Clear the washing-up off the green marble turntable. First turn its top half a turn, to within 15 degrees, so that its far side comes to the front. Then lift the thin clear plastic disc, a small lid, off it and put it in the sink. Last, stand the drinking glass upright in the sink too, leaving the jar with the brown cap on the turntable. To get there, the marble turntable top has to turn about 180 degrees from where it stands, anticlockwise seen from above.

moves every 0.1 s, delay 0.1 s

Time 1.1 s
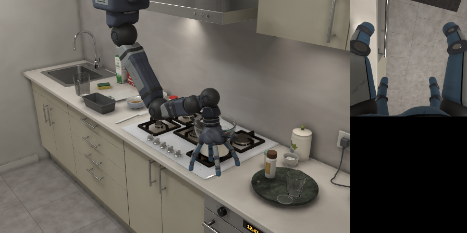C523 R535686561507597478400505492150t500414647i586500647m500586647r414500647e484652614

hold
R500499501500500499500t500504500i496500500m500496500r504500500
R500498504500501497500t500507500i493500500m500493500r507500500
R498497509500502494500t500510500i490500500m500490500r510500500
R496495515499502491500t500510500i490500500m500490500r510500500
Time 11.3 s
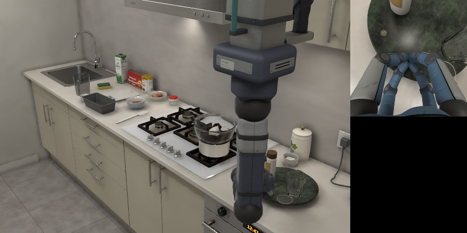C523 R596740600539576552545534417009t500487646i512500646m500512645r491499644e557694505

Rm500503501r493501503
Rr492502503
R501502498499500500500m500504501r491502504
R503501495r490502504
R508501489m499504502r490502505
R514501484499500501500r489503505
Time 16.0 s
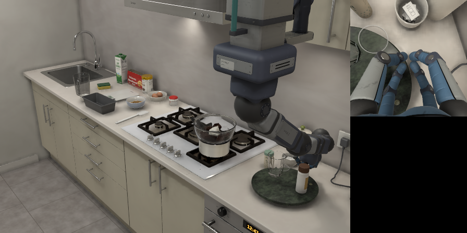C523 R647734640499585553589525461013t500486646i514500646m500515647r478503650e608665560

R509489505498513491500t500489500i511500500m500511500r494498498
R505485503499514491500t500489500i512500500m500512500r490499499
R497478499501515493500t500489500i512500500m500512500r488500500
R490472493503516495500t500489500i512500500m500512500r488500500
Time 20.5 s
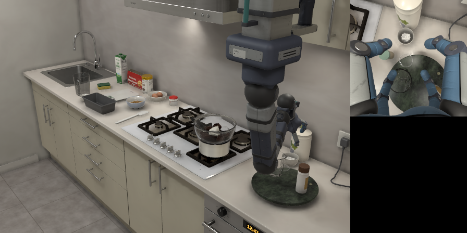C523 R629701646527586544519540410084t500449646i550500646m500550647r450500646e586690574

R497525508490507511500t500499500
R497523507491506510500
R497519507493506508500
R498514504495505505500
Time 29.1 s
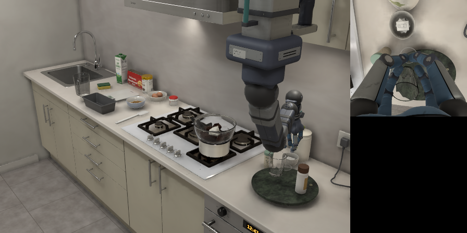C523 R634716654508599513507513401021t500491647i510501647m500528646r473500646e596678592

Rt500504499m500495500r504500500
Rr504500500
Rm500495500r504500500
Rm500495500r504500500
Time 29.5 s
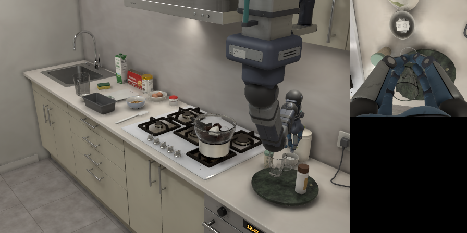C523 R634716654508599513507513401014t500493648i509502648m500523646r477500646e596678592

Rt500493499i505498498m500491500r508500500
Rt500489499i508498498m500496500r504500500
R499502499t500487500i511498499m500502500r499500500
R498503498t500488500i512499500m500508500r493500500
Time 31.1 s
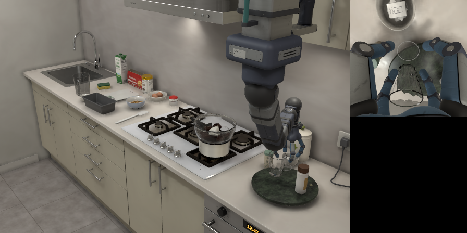C523 R630727650500600500501500400075t500454647i546500646m500546647r454500646e597678593

hold
hold
R500503500499500501500
R499507499498500502500
R498512499497500503500
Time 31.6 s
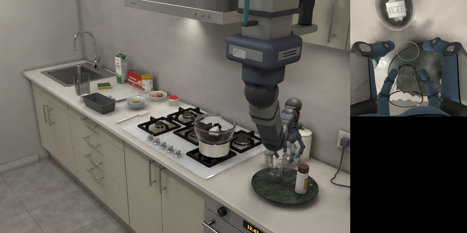C523 R630728650500600500501500400076t500454647i546500646m500546647r454500646e597677593

R497516498497500503500
R498517498497500502500
R498518498498500502500
R498516499
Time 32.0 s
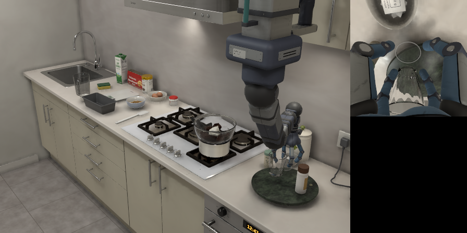C523 R629734649496600495501495400076t500454647i546500646m500546647r454500646e597676595

R498513499
R499510499
R500507500
hold
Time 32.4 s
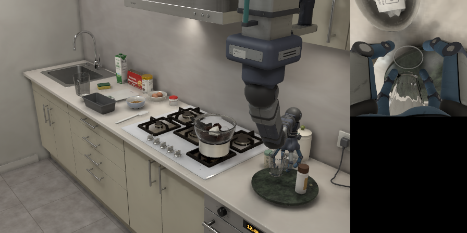C523 R628740648494600494501494400076t500454647i546500646m500546647r454500646e597676595

R500501500
Rt500502500i499500500m500498500r501500500
Rt500505500i495500500m500495500r505500500
Rt500505500
Rt500505500i495500500m500495500r505500500
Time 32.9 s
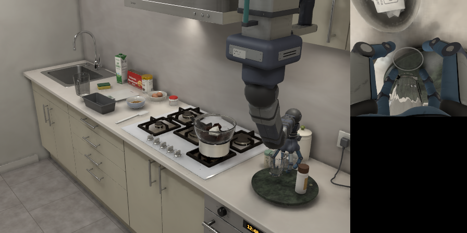C523 R628741648494600494501495400071t500457647i544500646m500545647r456500646e597676595

Rt500505500i495500500m500495500r505500500
Rt500505500i495500500m500495500r505500500
Rt500505500i495500500m500495500r505500500
Rt500505500i496500500m500495500r505500500
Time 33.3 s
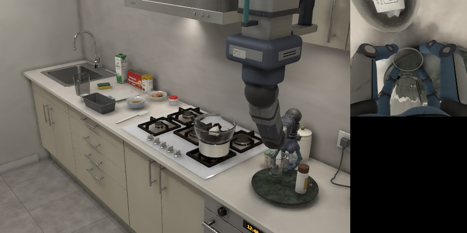C523 R628741648494600494501494400061t500463647i538500646m500541647r462500646e597676595

Rt500505500i496500500m500495500r505500500
Rt500505500i496500500m500495500r505500500
Rt500502500i499500500m500498500r502500500
Rt500505498i494500498m500493498r506500498
Rt500506497i492500497m500491497r509499497
hold
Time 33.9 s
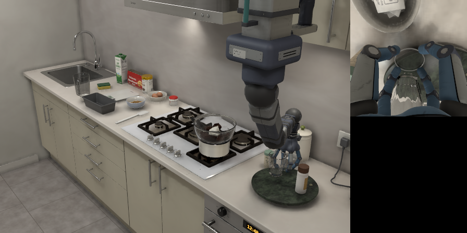C523 R628741648494600494501495400055t500467647i536500647m500538647r464500647e597676595

Rr507499498
hold
hold
R500500500
R500498500
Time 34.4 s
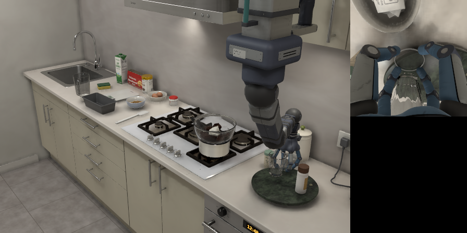C523 R628741648494600494501495400053t500468646i535500646m499537646r465500646e597676595

R500495500
R500494500m501496500
R501493500
R501493501i494498499r504499499
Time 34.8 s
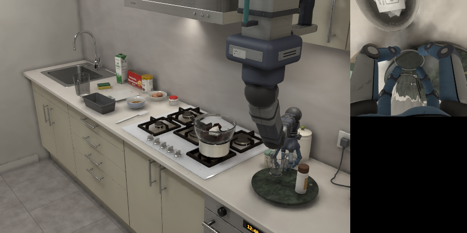C523 R628739648494600495501495400050t500469646i534501645m499534646r468500645e597676595

hold
R500498500
hold
R500500500
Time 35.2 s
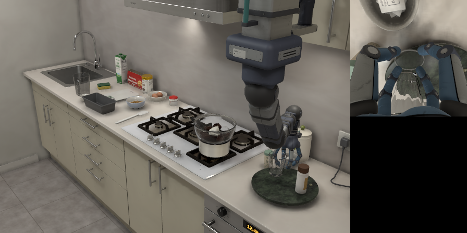C523 R629737649494600495501495400049t500469646i534501646m500534646r468500646e597676595

hold
Ri493497498m502496499
hold
R500498501
R500495502
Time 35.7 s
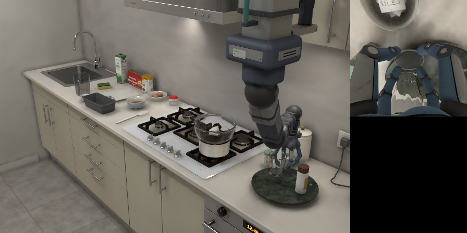C523 R629737649494600495501495400049t500469646i534500646m501534646r468500646e597676595

R500490505m499497499
R501486507
R501481509501500499500
R501477509502499499500
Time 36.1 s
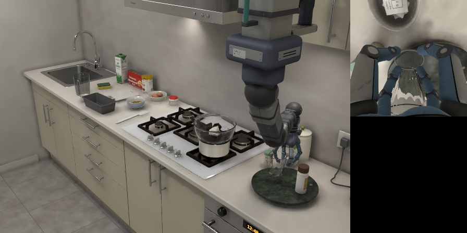C523 R629733650495600495501495400049t500469646i533500646m501534646r468500646e598675597

R501475507505499497500
R502475505508499495500
R501478501511498493500
R503479500513497492500
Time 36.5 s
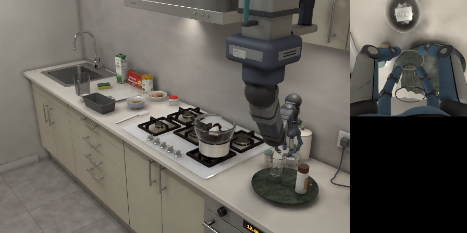C523 R629722654499600502502502400049t500469646i533500646m500534646r468500646e597675596

R504479498513496491500
R505477498513495490500
R504473498513495489500
R503468497513495489500
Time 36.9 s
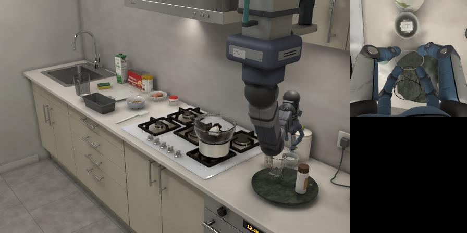C523 R632711654514596525511523403049t500469646i533500646m500534646r468500646e593683587

R501464496513495490500
R499461495513495490500
R497458494513496489500
R496458493513496489500
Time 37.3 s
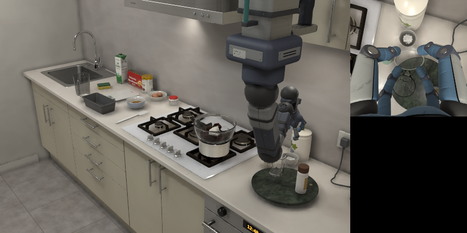C523 R632697653525587542522537410049t500469646i533500646m500534646r468500646e591685583

R496463492511496490500
R497469492509497492500
R498479494507499495500
R498488496505499497500i493497498m499497499r504498499
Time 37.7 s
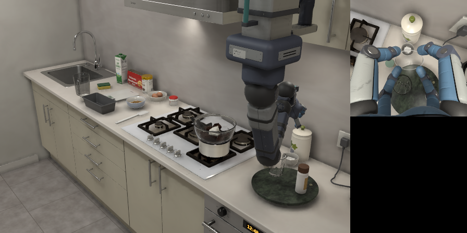C523 R631679650535573558534548419049t500469646i533500646m500534646r467500646e589687579

R499494498
hold
hold
hold
